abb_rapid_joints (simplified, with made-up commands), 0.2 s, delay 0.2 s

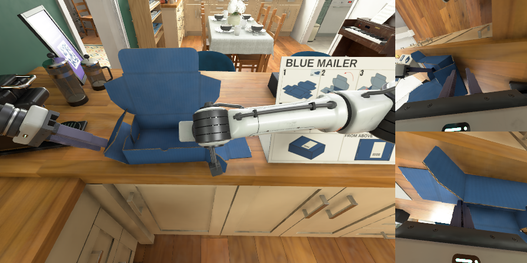R joints 89 19 -98 111 44 -84 94, 528 -17 39, 66 3 -75, -5 100 0, 2. L joints 90 82 -96 104 123 -57 7, 463 289 59, 27 -62 -73, 15 78 -61, 30. Torso joints 390. Base. Head 0 45. Camera 149 0 427, 71 0 -71, 0 -100 0
T_ROB_R: MoveAbsJ [88.9,18.8,-97.9,110.7,44.2,-84.2,94.5], v10, fine, tool0;
T_ROB_R: g_MoveTo 1.9;
T_ROB_L: MoveAbsJ [90.1,82.1,-95.7,104.4,123.3,-56.5,7.0], v10, fine, tool0;
T_ROB_L: g_MoveTo 29.8;
Set_torso [390.0];
Set_base [0.0,0.0,0.0];
Set_head [0.0,45.0];

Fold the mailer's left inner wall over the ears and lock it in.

T_ROB_R: MoveAbsJ [88.3,19.0,-98.1,109.6,45.3,-82.6,93.1], v50, fine, tool0;
T_ROB_R: g_MoveTo 0.0;
T_ROB_L: MoveAbsJ [90.0,77.6,-98.6,103.8,131.5,-42.6,-5.4], v200, fine, tool0;
T_ROB_L: g_MoveTo 30.0;
Set_base [0.1,-0.1,0.0];
